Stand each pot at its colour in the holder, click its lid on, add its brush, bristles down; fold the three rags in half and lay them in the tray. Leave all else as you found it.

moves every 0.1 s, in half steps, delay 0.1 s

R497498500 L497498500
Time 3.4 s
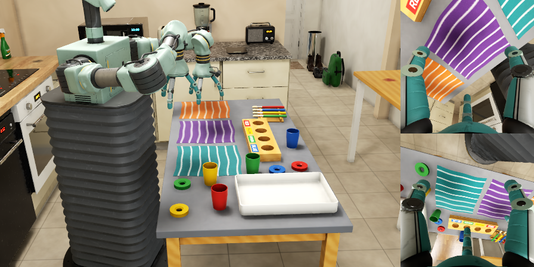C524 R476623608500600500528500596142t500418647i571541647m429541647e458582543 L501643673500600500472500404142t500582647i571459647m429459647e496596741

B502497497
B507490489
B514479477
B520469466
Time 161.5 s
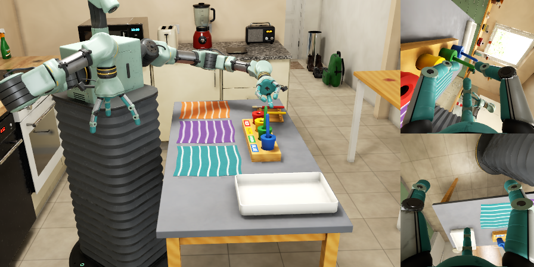C524 R426623554500600500561500579142t500418647i571541647m429541647e371584516 L572645658504534406574436480034t500525646i522487647m479487646e507618748

L509492543530472521500
L509492543530472521500
L509494543532472520500
L509494543532472520500
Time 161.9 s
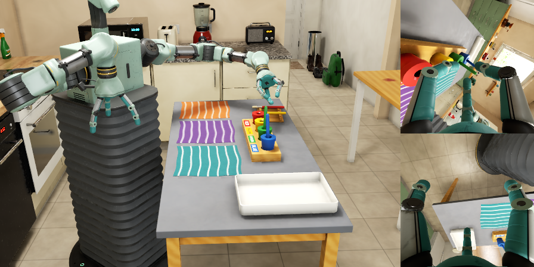C524 R426623554500600500561500579142t500418647i571541647m429541647e371584516 L574645666513551415585450483034t500525646i522487647m479487646e505610752

L509496543530472521500
L509498543530470521500
L508500541530472521500
L508502541530472521500
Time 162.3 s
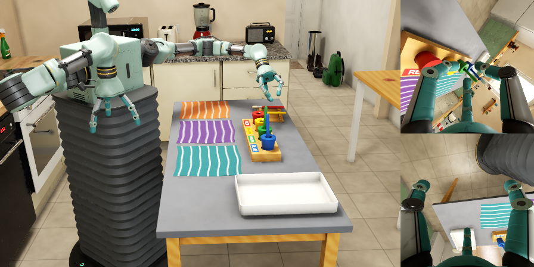C524 R426623554500600500561500579142t500418647i571541647m429541647e371584516 L577646673519567428592463490034t500525646i522487647m479487646e505606753

L509504543530472521500
L509508549532470520500
L509510551532470520500
L507514553532472520500
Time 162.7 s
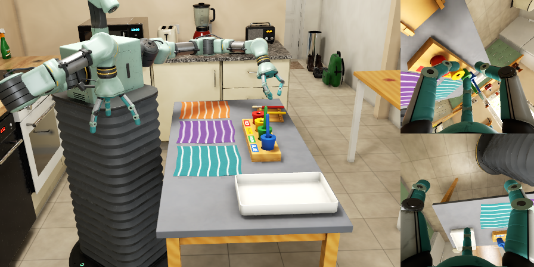C524 R426623554500600500561500579142t500418647i571541647m429541647e371584516 L579647681521581445597476501034t500525646i522487647m479487646e507605751

L507518553530472521500
L507522553530472521500
L506526551530472521500
L503526551530472521500
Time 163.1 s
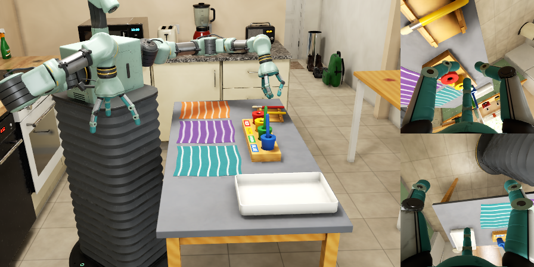C524 R426623554500600500561500579142t500418647i571541647m429541647e371584516 L580651691517591463598487514034t500525646i522487647m479487646e509605747

L503526551532472520500
L503526551533472521500
L505526550533472521500
L505526547529474520500
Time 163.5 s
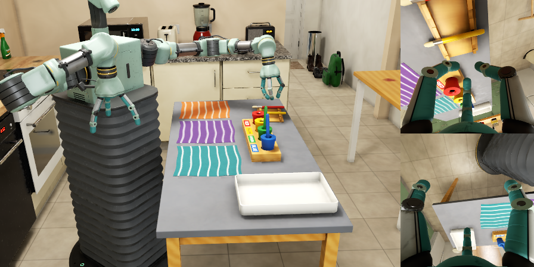C524 R426623554500600500561500579142t500418647i571541647m429541647e371584516 L581657701510598483596495528034t500525646i522487647m479487646e513606742

L504526543526476517500
L503530533519482512500
L500532521514488509500
L498534513
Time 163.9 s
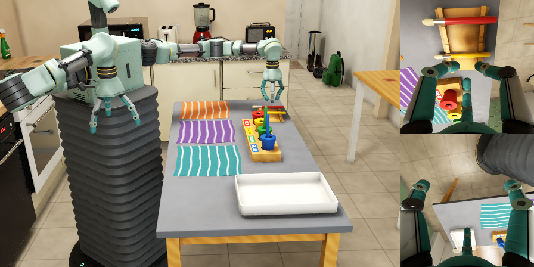C524 R426623554500600500561500579142t500418647i571541647m429541647e371584516 L583662708501600498591500540034t500525646i522487647m479487646e516606736

L496532504
L496520501
L497508500
hold
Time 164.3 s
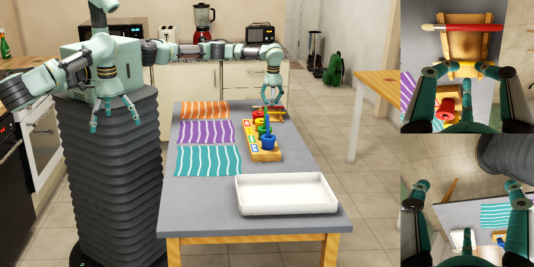C524 R426623554500600500561500579142t500418647i571541647m429541647e370584516 L582667709500600500591500542034t500525646i522487647m479487646e517608735

hold
hold
L497506500
L497516500
L497526500
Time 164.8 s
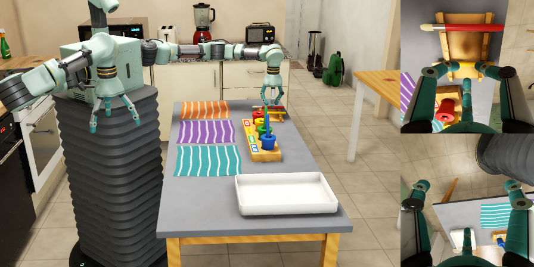C524 R426623554500600500561500579142t500418647i571541647m429541647e370584516 L582668709500600500591500542034t500525646i522487647m479487646e517609735

L497532500
L497534500
L496534498
L496530498
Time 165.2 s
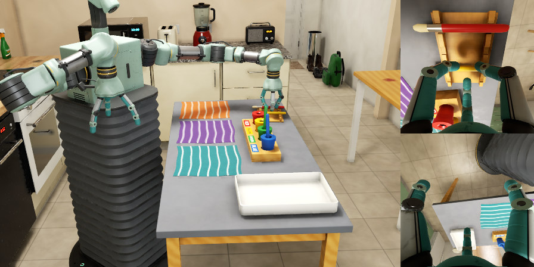C524 R426623554500600500561500579142t500418647i571541647m429541647e371584516 L583674709500600500591500542034t500525646i522487647m479487646e517611735

L496524498
L497514500
hold
hold
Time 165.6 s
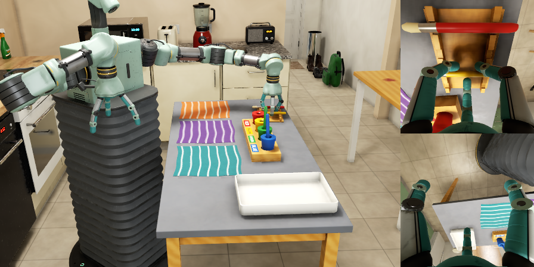C524 R426623554500600500561500579142t500418647i571541647m429541647e371584516 L582679709500600500591500542034t500525646i522487647m479487646e517613734

hold
Lt500497500i496502500m503502500
Lt500496500i496503500
Lt500496500i496503500m503502500
Lt500496500i495503500m503502500
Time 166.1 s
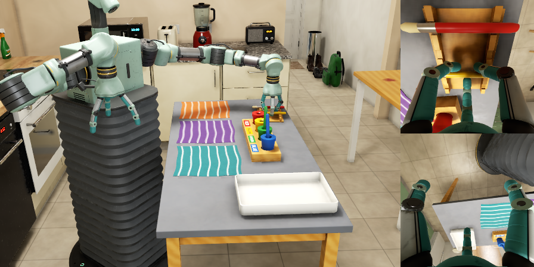C524 R426623554500600500561500579142t500418647i571541647m429541647e371584516 L583679709500600500591500542027t500521646i518490647m481489646e517613734

Lt500496501i495503500m503502501
Lt500496501i495503500m504502501
Lt500495500i495503500m504503500
Lt500494500i495503500m501501500
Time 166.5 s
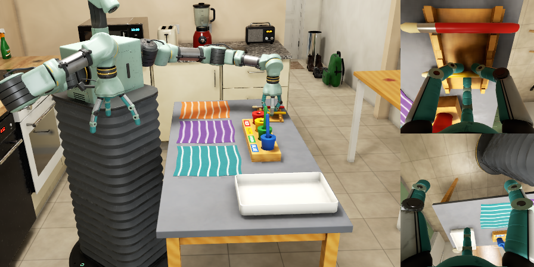C524 R426623554500600500561500579142t500418647i571541647m429541647e371584516 L583679709500600500591500542017t500516647i513493647m484491648e517613734

Lt500494499i499500499
Lt500494499
Lt500498499i497501499m504502498
Lt500496498i492504497m510506496
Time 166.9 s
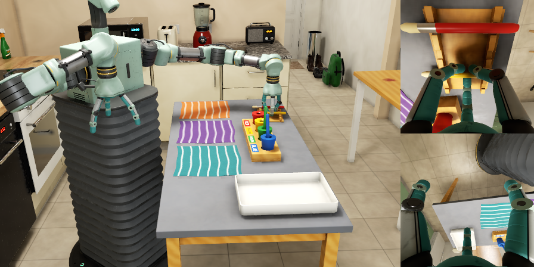C524 R426623554500600500561500579142t500418647i571541647m429541647e371584516 L583679709500600500591500542014t500512647i512494647m483490648e517613734

Lt500492496i487507494m515509493
Lt500489494i485507492m517511490
Li488503494
Lt500492496i490501495m515511491
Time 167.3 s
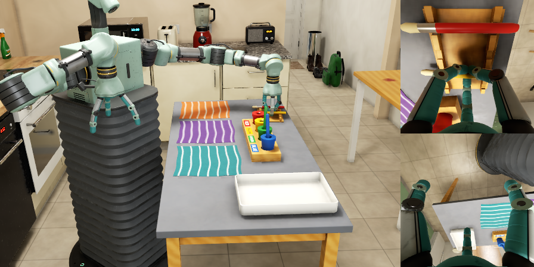C524 R426623554500600500561500579142t500418647i571541647m429541647e371584516 L583679709500600500591500542007t500509645i507499645m485490647e517613734

hold
Li489500495
hold
hold
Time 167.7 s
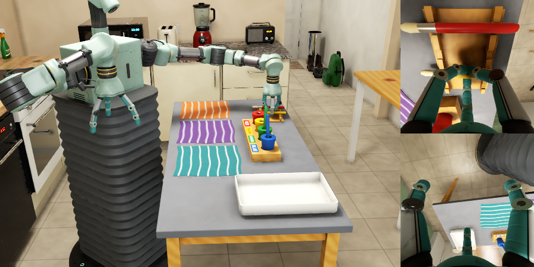C524 R426623554500600500561500579142t500418647i571541647m429541647e371584516 L583679709500600500591500542007t500509645i507498645m484491647e517613734

L497488500i489499495m515512491
L497478500
L496468501
L494460500
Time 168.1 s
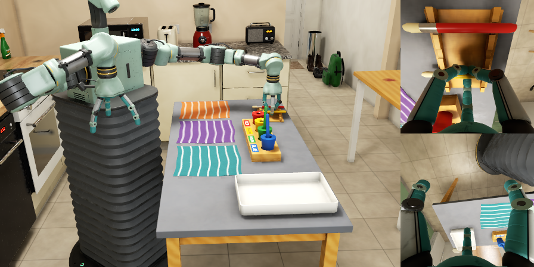C524 R426623554500600500561500579142t500418647i571541647m429541647e371584516 L583676709500600500591500542007t500509645i507498645m484491647e517612735

L496448498t499493496i489498495
L497436497499502499500
L498426491493506495500t500492496i489505494m516509491
L497424484486512491500
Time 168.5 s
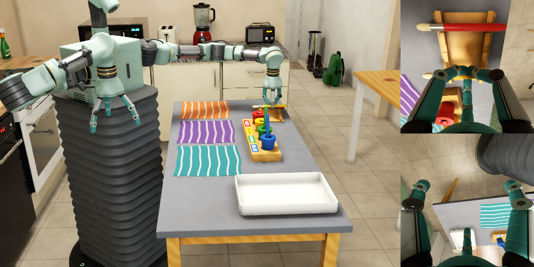C524 R426623554500600500561500579142t500418647i571541647m429541647e371584516 L583667708501600499591500541007t500509645i506498644m483491647e516608736

L495430477479520486500
L496438471475524482500
L496442469473526479500
L496444466470528479500
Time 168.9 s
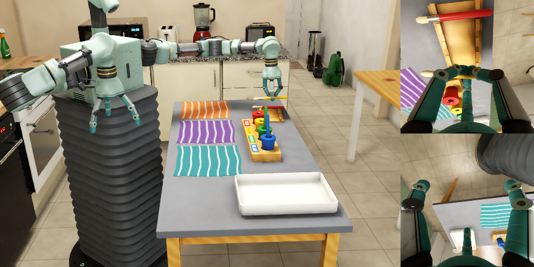C524 R426623554500600500561500579142t500418647i571541647m429541647e370584516 L583656704509599485596496529007t500509645i507499645m484491647e513605742

L496444466470528479500
L495444464470528479500
L493448463470528479500
L490452463470528479500i489503494
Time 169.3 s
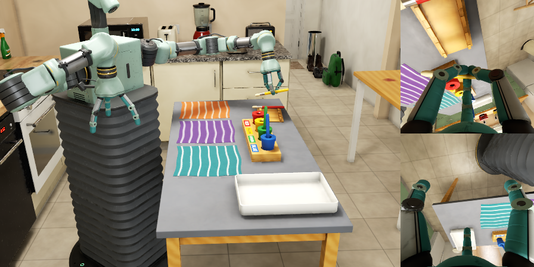C524 R426623554500600500561500579142t500418647i571541647m429541647e371584516 L583647697517593466598487515007t500509645i507499645m484491647e509604747

L488460460467528479500
L485462460467528479500
L485470460470528479500
L485474462470528479500i489502494m515511492
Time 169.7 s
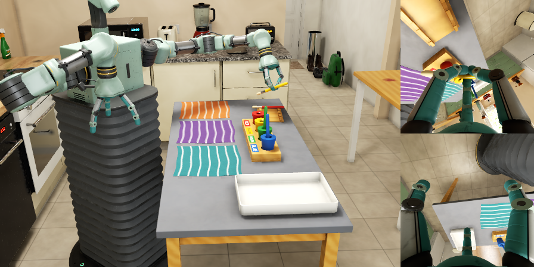C524 R426623554500600500561500579142t500418647i571541647m429541647e371584516 L581641690521582447597477501007t500509645i507499645m484490647e506603752

L483480461470528479500
L482482462470528479500
L479486459470528479500
L479490459470528479500
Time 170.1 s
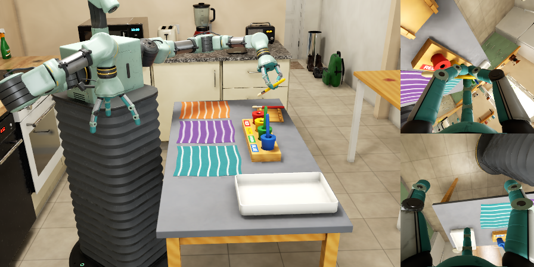C524 R426623554500600500561500579142t500418647i571541647m429541647e371584516 L578638683520569430593464491007t500509645i506499644m484491647e503603755

L478492458468528480500
L477494456468528480500
L477496456470528479500
L477496456470528479500
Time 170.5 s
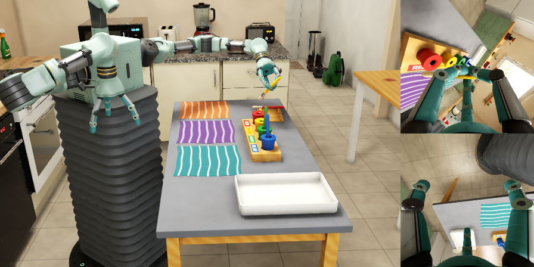C524 R426623554500600500561500579142t500418647i571541647m429541647e371584516 L575637675514553417586451483007t500509645i506499644m484491647e503604755

L477496456469526477500
L475496455469526477500
L477496454469528477500e515536475
L477496454470528479500e518538470
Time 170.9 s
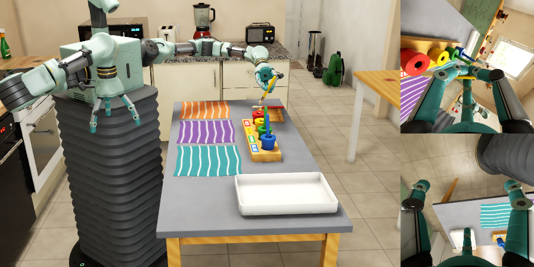C524 R426623554500600500561500579142t500418647i571541647m429541647e371584516 L571637667506536407575437481007t500509645i506499644m484491647e504609753

L477496454470528479500
L477498454470528479500
L477498454470528479500
L477496454470528479500
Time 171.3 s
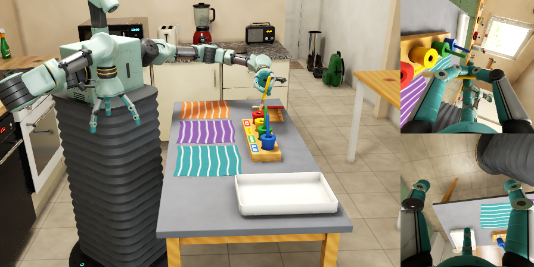C524 R426623554500600500561500579142t500418647i571541647m429541647e371584516 L568636659493519402564425481007t500509645i506499644m484491647e508616747

L477496454470528479500
L477496456471526480500
L481498464477522483500
L486502472481516488500
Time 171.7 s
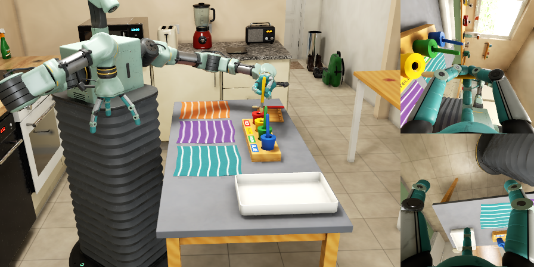C524 R426623554500600500561500579142t500418647i571541647m429541647e371584516 L564636652480504402552416486007t500509645i506499644m484491647e511624738

L490512482489510491500
L492518491
L494516497499502499500
hold
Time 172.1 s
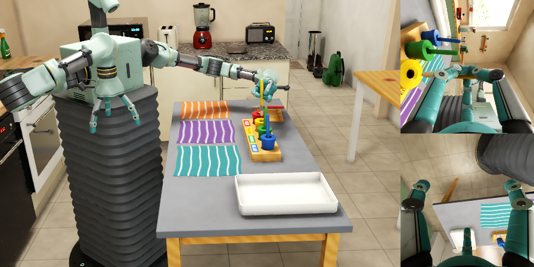C524 R426623554500600500561500579142t500418647i571541647m429541647e370584516 L563638650475500403548413488007t500509645i506499644m484491647e512628734

hold
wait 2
L497504500
L499512499
L499520499
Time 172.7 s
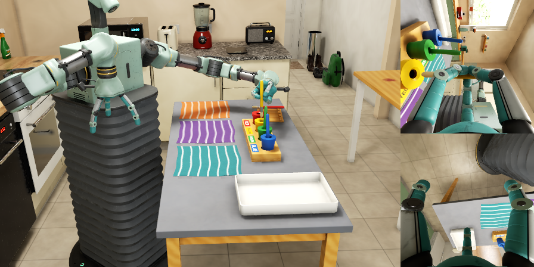C524 R426623554500600500561500579142t500418647i571541647m429541647e370584516 L563639650475500403548413488007t500509645i506499644m484491647e513628733

L499522499t500492495i489501494m515511491
L497522500
L497522500
L494522500
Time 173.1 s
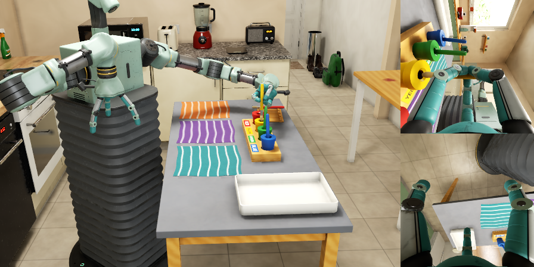C524 R426623554500600500561500579142t500418647i571541647m429541647e370584516 L563644649475500403548413488006t500509645i506498644m483491647e513630731

L494522500
L496522501t500492496i490504494m517509491
L497522500
L497520500
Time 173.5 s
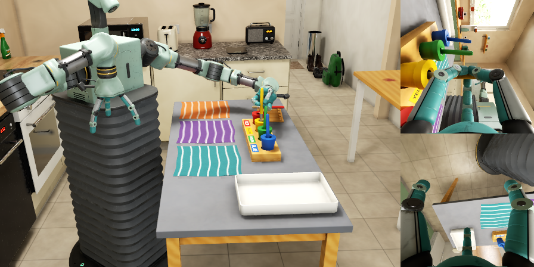C524 R426623554500600500561500579142t500418647i571541647m429541647e370584516 L563648650475500403548413488006t500509645i506499644m484491647e513632730

L497518500
L497510500
L497504500
hold
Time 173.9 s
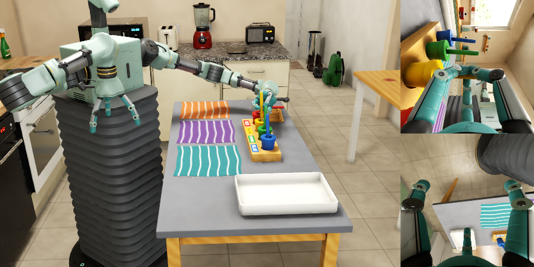C524 R426623554500600500561500579142t500418647i571541647m429541647e370584516 L563651649475500403549413488007t500509645i506499644m484490647e513633728

Li489503494m515511491
hold
hold
Lt500496498i495501497m508505496
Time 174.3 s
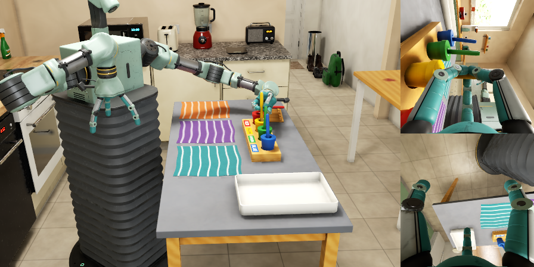C524 R426623554500600500561500579142t500418647i571541647m429541647e370584516 L563651649475500403548413488007t500509645i506499644m484491647e513634728

Lt500499500i500501500m501500500
Lt500501500i501499500m499499500
Lt500503500i502499500m498499500
Lt500504500i503498500m497499500
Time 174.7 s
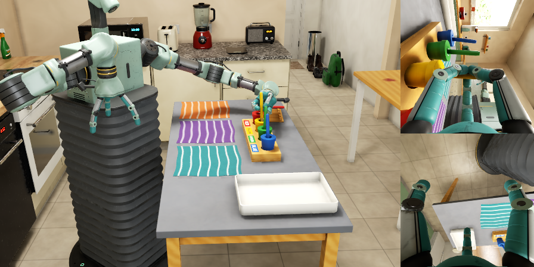C524 R426623554500600500561500579142t500418647i571541647m429541647e370584516 L563651649475500403548413488010t500510645i508498645m482489648e513633728

Lt500509500i509494501m494497499
Lt500514501i513491502m492496499
Li512491502m496498499
Lt500507501m499500500
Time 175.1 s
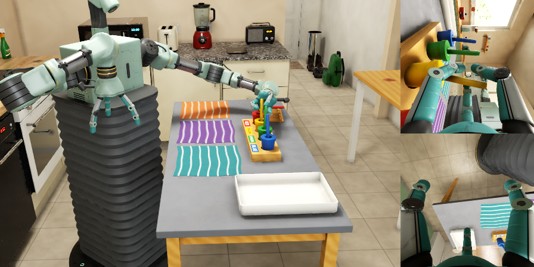C524 R426623554500600500561500579142t500418647i571541647m429541647e370584516 L563651649475500403548413488031t500522646i518491646m476486647e513633728

hold
Lm501500500
Li501499500
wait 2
L498492510
L500488521
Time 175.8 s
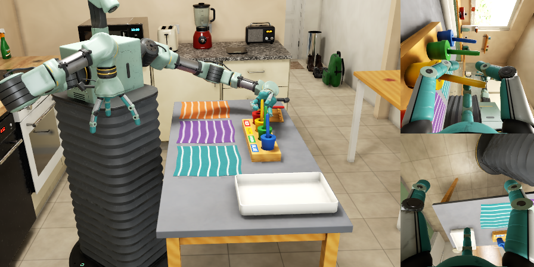C524 R426623554500600500561500579142t500418647i571541647m429541647e370584516 L563651649475500403548413488038t500526647i524487647m476486647e513633728

L505480541
L509474554t500499500i499500500m502501500
L511472563t500496499i494503498m506504498
L511476563504498502500t500499500i499500500m501501500
